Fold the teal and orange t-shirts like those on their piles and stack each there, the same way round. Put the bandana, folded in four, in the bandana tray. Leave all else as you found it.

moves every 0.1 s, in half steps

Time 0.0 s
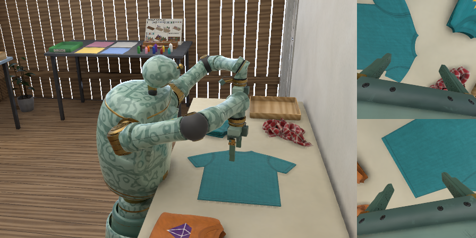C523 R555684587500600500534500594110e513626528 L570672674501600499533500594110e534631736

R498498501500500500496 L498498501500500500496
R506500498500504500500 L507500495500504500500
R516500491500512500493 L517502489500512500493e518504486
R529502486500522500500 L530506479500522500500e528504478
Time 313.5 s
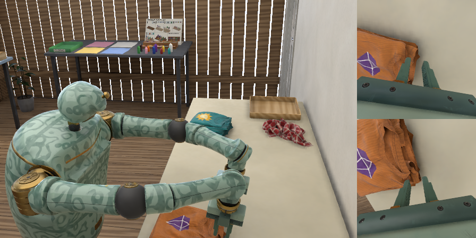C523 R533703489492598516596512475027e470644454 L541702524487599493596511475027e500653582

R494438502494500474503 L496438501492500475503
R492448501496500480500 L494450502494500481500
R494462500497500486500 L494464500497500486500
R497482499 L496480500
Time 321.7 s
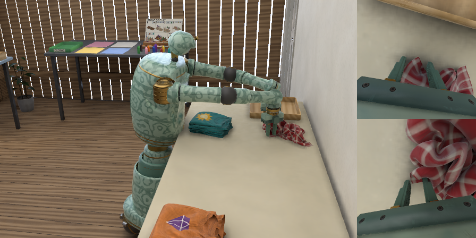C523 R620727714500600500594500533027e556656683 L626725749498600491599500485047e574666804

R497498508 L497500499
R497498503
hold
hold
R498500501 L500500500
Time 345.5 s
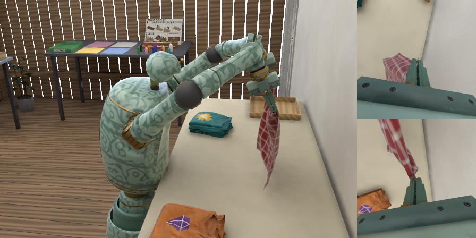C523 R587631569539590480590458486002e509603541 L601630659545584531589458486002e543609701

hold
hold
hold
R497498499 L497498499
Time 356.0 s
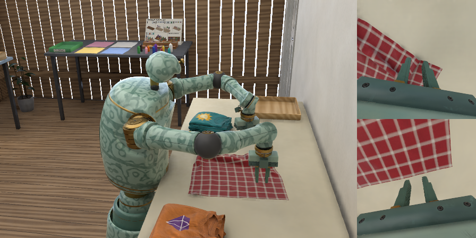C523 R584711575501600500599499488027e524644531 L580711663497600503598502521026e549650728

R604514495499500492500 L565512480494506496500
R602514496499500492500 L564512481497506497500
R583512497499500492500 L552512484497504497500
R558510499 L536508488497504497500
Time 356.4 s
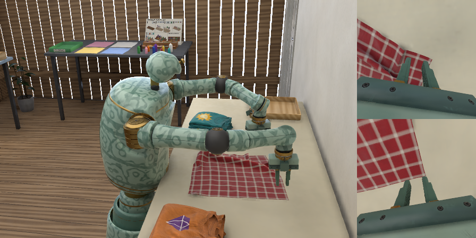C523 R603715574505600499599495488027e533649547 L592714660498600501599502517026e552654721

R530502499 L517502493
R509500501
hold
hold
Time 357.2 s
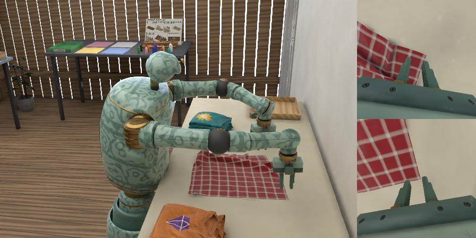C523 R606719573503600499600497491027e535652553 L598718658500600500599501515026e554657716

R499526496500494506500 L524526495
R499524498500496504500 L511524496499502498500
R497526499 L506524498
R498524501 L504522499
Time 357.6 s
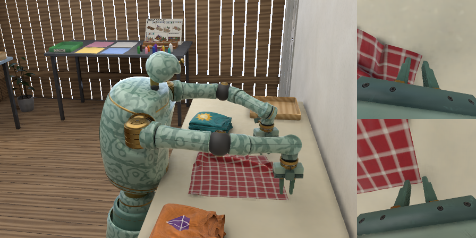C523 R606725573500600499600500494027e536656557 L601723657500600499599500513026e554661713

R500518500 L502516499
R500512500 L500510500
hold
hold
hold
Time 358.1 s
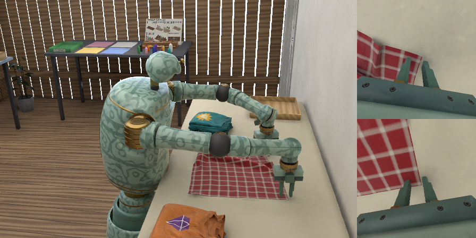C523 R606727573501600499600499494027e536658557 L602726657500600499599500513026e554663712

R499500498 L498500501
R497504499503502501500 L496504501502502499500
R498506501 L496506500
R498504501 L497506499
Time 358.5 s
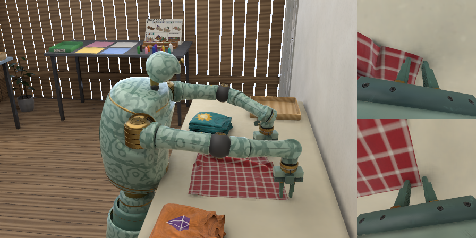C523 R606728573500600501600500493027e536659558 L601727657501600500599499512026e554663712

R498504501 L498504501
R498504501 L498504501
R500504500 L500506500
R500504500 L500506500
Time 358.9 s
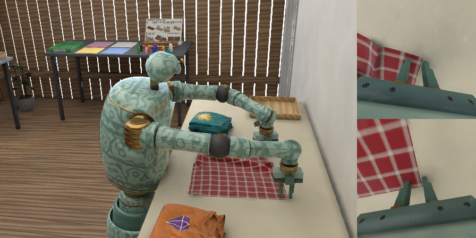C523 R606729573500600501600500493027e536659558 L601727657501600500599499512026e554664712

R500506500 L498508501
R500506500 L498506501
R500508500
hold
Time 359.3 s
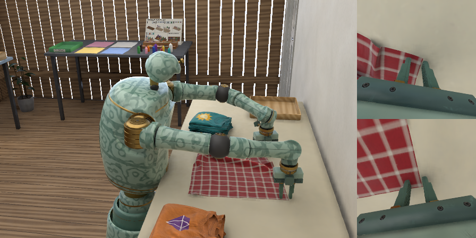C523 R606729573500600501600500493027e536660558 L601727657501600500599499512026e554664712

R500506500
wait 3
R500504500500500500497 L500506500501500502497
L498504501
R498506501500500500496 L497504499500500500495
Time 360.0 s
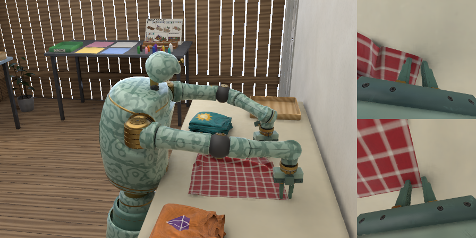C523 R606729573500600500600500493024e536660559 L601727657500600500599500512023e554664712

hold
L498506501
R498504501
hold
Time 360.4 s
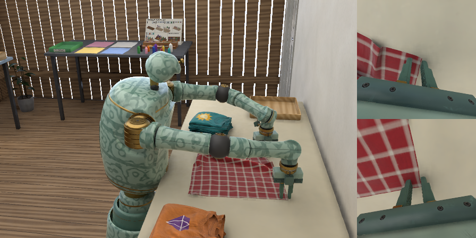C523 R605729573500600500600500493021e536659558 L601727657500600500599500512021e554664712

R500506500
hold
L500504500
hold
L498506501
hold
hold
L500506500
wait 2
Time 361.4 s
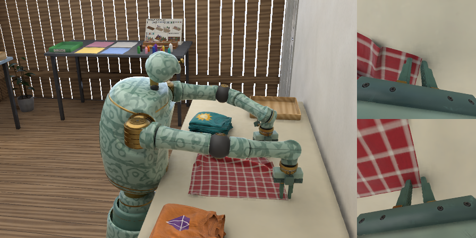C523 R605729573500600500600500493021e536660558 L601727657500600500599500512021e554664712

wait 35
R500506500500500500497 L498504501500500500497
R498506501 L498506501
hold
hold
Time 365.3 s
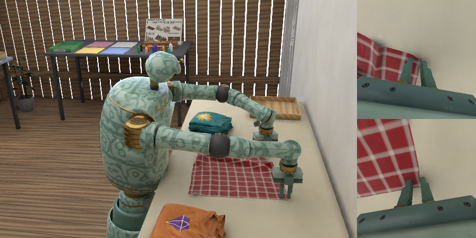C523 R605729573500600500600500493018e536659558 L601727657500600500599500512019e554664712

R498506501500500500497 L498506501500500500497
hold
hold
hold
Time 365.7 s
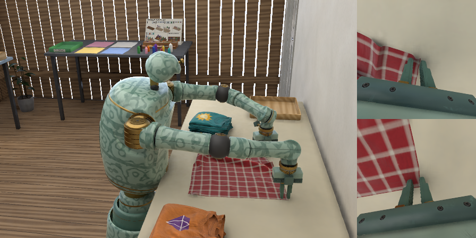C523 R605729573500600500600500493016e536659558 L601727657500600500599500512016e554664712

R497506499500500500497 L497506499500500500496
hold
hold
hold
R500506500500500500494 L498506501501500502494
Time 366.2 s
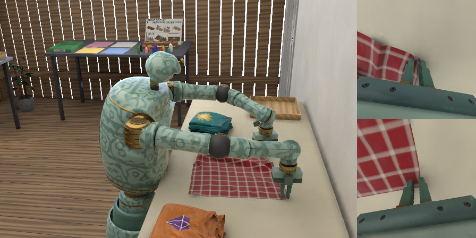C523 R605729573500600500600500493013e536659557 L601727657501600500599499512012e554664712

R500506500500500500494 L498506501501500502494
R500506500500500500495 L498506501500500500495
hold
hold
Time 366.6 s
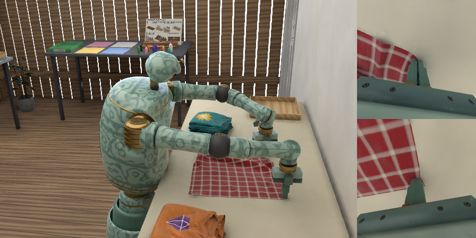C523 R605729573500600500600500493000e536659557 L600727657501600500599499512001e554664713

hold
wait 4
R497498499500498500500
R496490500500498500534
R494488500
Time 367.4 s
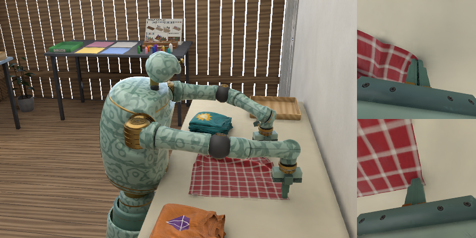C523 R605728573500600500600500494003e536658556 L600727657500600500599500512001e554664713

R493490503
R494496500
R496500500
R496504501
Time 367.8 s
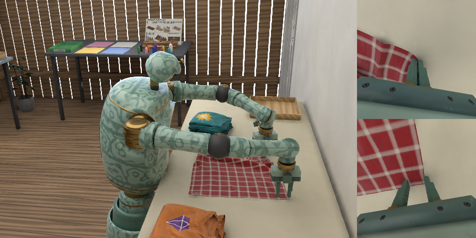C523 R603727573500600500600500494034e535657553 L600727657500600500599500512001e554664713

R496504501
hold
hold
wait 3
R502500499
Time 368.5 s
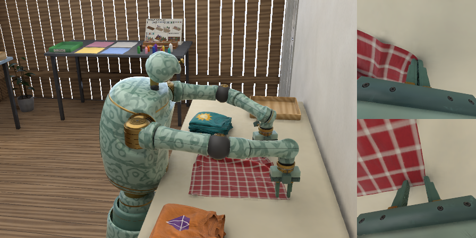C523 R603728573500600500600500494034e535657553 L600727657500600500599500512001e554664713

hold
hold
hold
R499502503
R498506505
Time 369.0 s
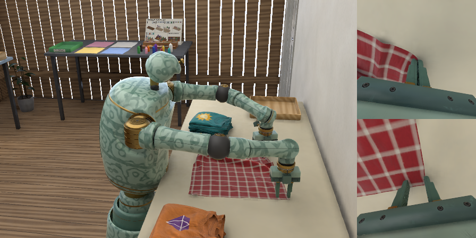C523 R603728573500600500600500494034e535658553 L600727657500600500599500512001e554664713

R496508506
R497508503
R500506500
R500508500
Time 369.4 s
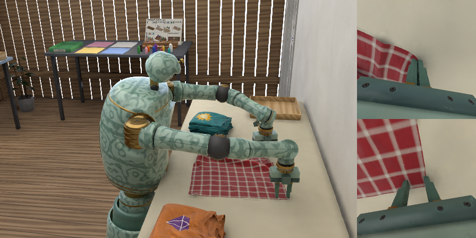C523 R603729574500600500600500494034e535658554 L600727657501600500599499512001e554664713

hold
hold
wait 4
R500508500500500500497
hold
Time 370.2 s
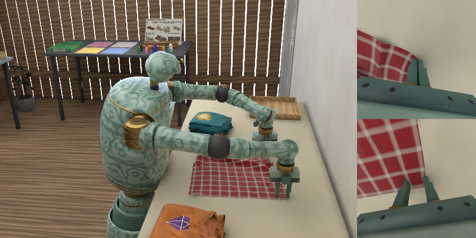C523 R603729574500600500600500494031e535658554 L600727657501600500599499512001e554664713

R499506498
hold
R500508500502500499497
hold
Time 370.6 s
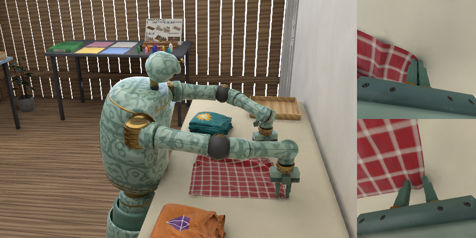C523 R603729574500600501600500494028e535658553 L600727657501600500599499512001e554664713

R500506500500500500500
hold
R500508500500500500496
hold
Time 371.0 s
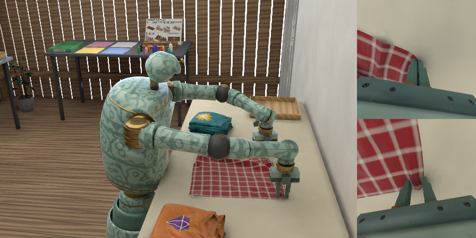C523 R603729574500600500600500494024e535658554 L600727657501600500599499512001e554664713

hold
R500506500
R500506500500500500497
hold
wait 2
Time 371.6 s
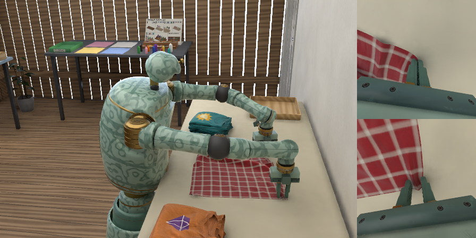C523 R603729574500600500600500494022e535658554 L600727657501600500599499512001e554664713

R499508498500500500497
hold
hold
R500506500
R500506500500500500497
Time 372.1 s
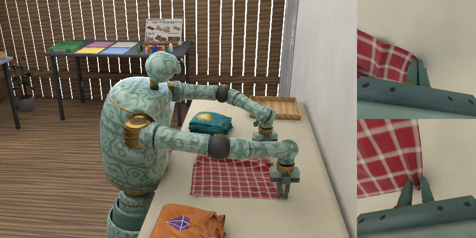C523 R603729574500600500600500494016e535658554 L600727657501600500599499512001e554664713

hold
R499508498
hold
R499506498500500500497
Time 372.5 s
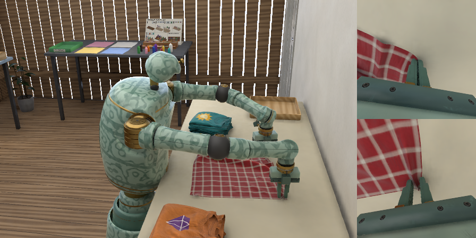C523 R603729574500600500600500494013e535658553 L600727657501600500599499512001e554664713

hold
R500508500
hold
R500508500500500500493
R499506498500500500493
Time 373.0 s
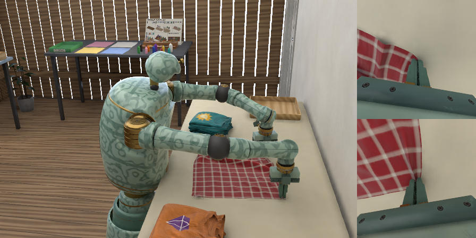C523 R603729574500600500600500493003e535658553 L600727657501600500599499512001e554664713

R499506498500500500495
R500508500
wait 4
R500506500
hold
hold
R500502500 L501500502
R500496500 L503492503503502501500
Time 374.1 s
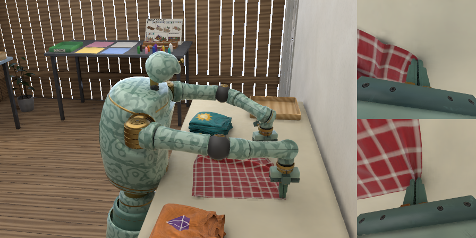C523 R603729574500600500600500493002e535658553 L600727657501600500599499512001e554664713

R500488500 L508484503503504501500
R497480499 L510478504501504502500
R497478499 L515478511500506500500
R500482500501502502500 L521480515500510500500
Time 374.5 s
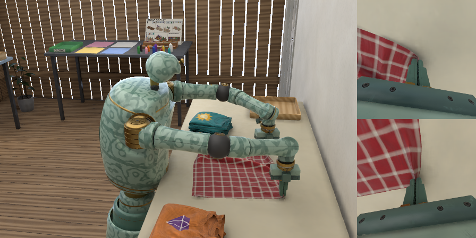C523 R603726574500600500600500493002e535656552 L603723658500600501600500508001e554662712

R500484500 L527484519500512500500
R500484500500502500500 L530486520500510500500
R499486498500504500500 L530488520500510500500
R499488498 L528490517499512498500
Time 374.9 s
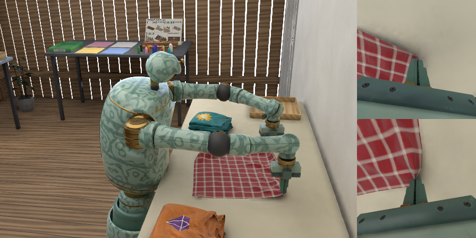C523 R603723573500600501600500491002e535654553 L609720663499600501600501500001e555661710

R500490500 L527494513499510498500
R500492500 L528494510502508499500
R502494499 L526494507502506499500
R502494499 L526496505499508498500
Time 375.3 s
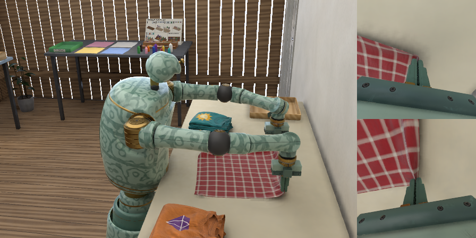C523 R604721573500600501600501491002e535654553 L615719665499600501600501494001e556661705

R503494501 L521498504499506498500
L513498501500504500500
hold
hold
